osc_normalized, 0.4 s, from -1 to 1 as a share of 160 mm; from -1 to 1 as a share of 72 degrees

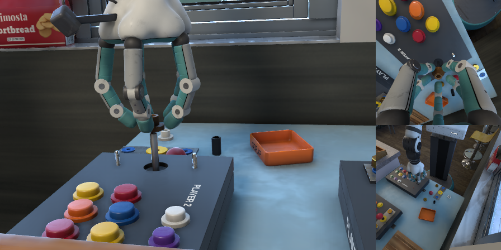R 565 -8 916, 0 0 -100, 22 98 0, 35, tips 0 -25 147, 24 -8 146, 15 20 147, -15 20 147, -24 -8 147. Base. Camera 619 -515 1050, -2 96 -28, 100 1 -5

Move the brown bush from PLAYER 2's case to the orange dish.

[0.000, 0.000, 0.000, 0.000, 0.000, 0.000, 0.69, 0.000, 0.035, 0.000, -0.019, 0.005, -0.005, -0.019, -0.028, 0.000, 0.016, -0.023, 0.000, 0.038, 0.013, 0.000, 0.000, 0.000, 0.000]
